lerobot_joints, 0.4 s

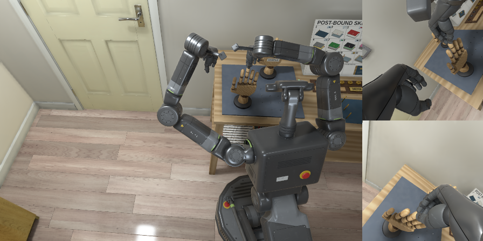R joints 161 0 -82 73 -83 111 -92, 478 64 1068, 0 0 -100, 96 -28 0, 0, tips 16 41 125, 21 53 124, 5 53 123, -12 67 122, -27 69 109. L joints 147 50 -61 86 110 -108 11, 469 255 1100, 0 0 -100, -77 64 0, 29, tips 15 -25 125, 21 -69 126, 4 -69 126, -13 -69 122, -28 -71 109. Torso joints 65. Base. Camera -347 490 1917, 56 -6 -83, -16 -99 -4
{"right_j1.pos": 160.7, "right_j2.pos": 0.1, "right_j3.pos": -81.7, "right_j4.pos": 73.2, "right_j5.pos": -82.5, "right_j6.pos": 110.6, "right_j7.pos": -92.4, "right_grip.pos": 0, "right_thumb_x.pos": 15.9, "right_thumb_y.pos": 40.7, "right_thumb_z.pos": 124.6, "right_index_x.pos": 21.1, "right_index_y.pos": 53.2, "right_index_z.pos": 124.3, "right_middle_x.pos": 4.7, "right_middle_y.pos": 52.6, "right_middle_z.pos": 123.4, "right_ring_x.pos": -12.2, "right_ring_y.pos": 67.2, "right_ring_z.pos": 121.6, "right_little_x.pos": -27.5, "right_little_y.pos": 68.8, "right_little_z.pos": 109.5, "left_j1.pos": 147.2, "left_j2.pos": 50.5, "left_j3.pos": -60.7, "left_j4.pos": 85.6, "left_j5.pos": 110.0, "left_j6.pos": -108.4, "left_j7.pos": 10.8, "left_grip.pos": 30, "left_thumb_x.pos": 14.8, "left_thumb_y.pos": -25.2, "left_thumb_z.pos": 124.9, "left_index_x.pos": 21.4, "left_index_y.pos": -69.0, "left_index_z.pos": 125.5, "left_middle_x.pos": 4.3, "left_middle_y.pos": -68.9, "left_middle_z.pos": 125.7, "left_ring_x.pos": -12.8, "left_ring_y.pos": -69.0, "left_ring_z.pos": 121.7, "left_little_x.pos": -27.7, "left_little_y.pos": -71.4, "left_little_z.pos": 109.2, "t1.pos": 65.2, "forward.pos": 0.0, "left.pos": 0.0, "turn_left.pos": 0.0}

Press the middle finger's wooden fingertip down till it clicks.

{"right_j1.pos": 160.1, "right_j2.pos": 0.6, "right_j3.pos": -81.9, "right_j4.pos": 74.6, "right_j5.pos": -82.7, "right_j6.pos": 110.2, "right_j7.pos": -91.5, "right_grip.pos": 0, "right_thumb_x.pos": 16.0, "right_thumb_y.pos": 40.8, "right_thumb_z.pos": 123.9, "right_index_x.pos": 20.7, "right_index_y.pos": 52.5, "right_index_z.pos": 123.8, "right_middle_x.pos": 4.6, "right_middle_y.pos": 52.7, "right_middle_z.pos": 123.4, "right_ring_x.pos": -12.2, "right_ring_y.pos": 67.1, "right_ring_z.pos": 121.6, "right_little_x.pos": -27.4, "right_little_y.pos": 68.6, "right_little_z.pos": 109.4, "left_j1.pos": 147.2, "left_j2.pos": 50.5, "left_j3.pos": -60.7, "left_j4.pos": 85.6, "left_j5.pos": 110.0, "left_j6.pos": -108.4, "left_j7.pos": 10.8, "left_grip.pos": 30, "left_thumb_x.pos": 14.9, "left_thumb_y.pos": -25.2, "left_thumb_z.pos": 124.9, "left_index_x.pos": 21.3, "left_index_y.pos": -69.1, "left_index_z.pos": 125.5, "left_middle_x.pos": 4.4, "left_middle_y.pos": -69.0, "left_middle_z.pos": 125.6, "left_ring_x.pos": -12.8, "left_ring_y.pos": -68.9, "left_ring_z.pos": 121.8, "left_little_x.pos": -27.6, "left_little_y.pos": -71.2, "left_little_z.pos": 109.2, "t1.pos": 65.2, "forward.pos": 0.1, "left.pos": 0.2, "turn_left.pos": 0.0}
